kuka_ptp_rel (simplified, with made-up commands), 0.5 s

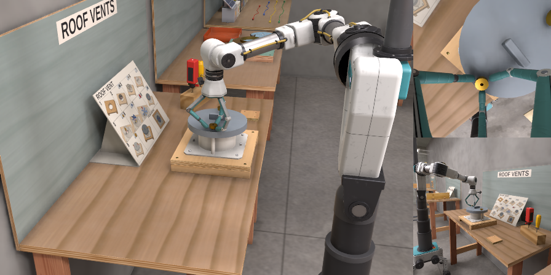R joints 73 80 -87 117 80 -79 -161, 454 -452 133, 1 -1 -100, -95 -31 -1, 34, tips 0 -23 167, 21 11 167, -20 11 167. Torso joints 474. Base. Camera 134 1033 850, 20 -88 -43, -97 -23 0

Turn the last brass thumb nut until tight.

GRIP(22.7)
SET_thumb({thumb_x 0.0, thumb_y 4.7, thumb_z -0.3})
SET_index({index_x -5.8, index_y -2.9, index_z -0.6})
SET_middle({middle_x 5.0, middle_y -3.0, middle_z -0.6})
